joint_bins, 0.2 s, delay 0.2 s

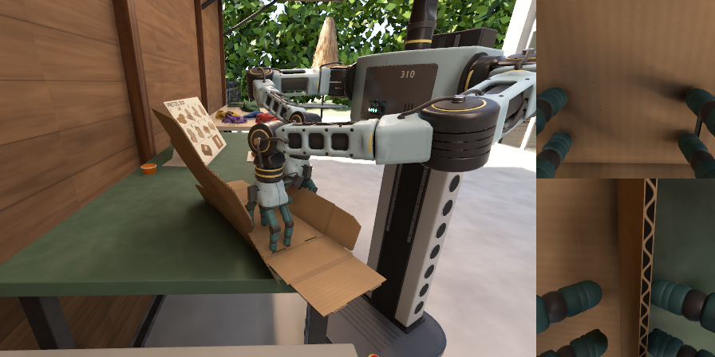R joints 90 37 -112 125 67 -72 -88, 367 -90 802, 17 1 -99, -99 -2 -17, 25, tips 19 -21 110, 19 21 110, -19 20 110, -19 -20 110. L joints 75 11 -89 73 76 -84 -25, 494 1 796, 0 0 -100, -2 100 0, 81, tips 19 49 131, 19 -48 131, -19 -49 131, -19 48 131. Torso joints 638. Base. Camera 760 442 1122, -48 -80 -35, -86 51 1

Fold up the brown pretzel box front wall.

128 128 128 128 128 128 128 94 128 128 128 128 128 128 128 128 128 128 128 128 128 128 128 128 128 128 128 190 128 128 128 128 127 129 128 128 128 128 128 128 128 128 128 128
